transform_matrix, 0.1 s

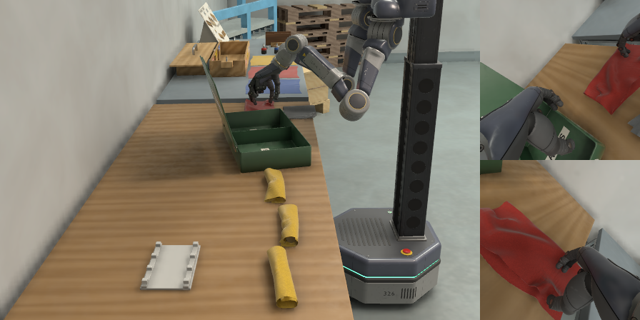R 531 -86 856, 0 0 -100, 98 17 0, 52, tips 15 14 124, 23 80 126, 6 81 125, -10 40 66, -22 39 60. L 512 214 967, 5 -2 -100, -95 31 -5, 64, tips 15 -7 125, 24 -86 125, 6 -86 125, -10 -40 66, -22 -39 59. Base. Camera 478 2236 1542, 6 -92 -38, -100 -5 -4
right matrix: -0.173 0.985 -0.004 0.531 0.985 0.173 0.003 -0.086 0.004 -0.003 -1.000 0.856; gripper: 0.052; thumb: 0.015 0.014 0.124; index: 0.023 0.080 0.126; middle: 0.006 0.081 0.125; ring: -0.010 0.040 0.066; little: -0.022 0.039 0.060
left matrix: -0.310 -0.949 0.047 0.512 -0.951 0.310 -0.020 0.214 0.004 -0.051 -0.999 0.967; gripper: 0.064; thumb: 0.015 -0.007 0.125; index: 0.024 -0.086 0.125; middle: 0.006 -0.086 0.125; ring: -0.010 -0.040 0.066; little: -0.022 -0.039 0.059
base: 0.000 0.000 0.000

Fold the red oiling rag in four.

right matrix: -0.171 0.985 -0.010 0.532 0.985 0.171 0.000 -0.094 0.002 -0.010 -1.000 0.852; gripper: 0.058; thumb: 0.015 0.011 0.124; index: 0.023 0.082 0.126; middle: 0.006 0.084 0.126; little: -0.021 0.039 0.060
left matrix: -0.310 -0.949 0.047 0.513 -0.951 0.310 -0.020 0.214 0.004 -0.050 -0.999 0.967; middle: 0.006 -0.087 0.125
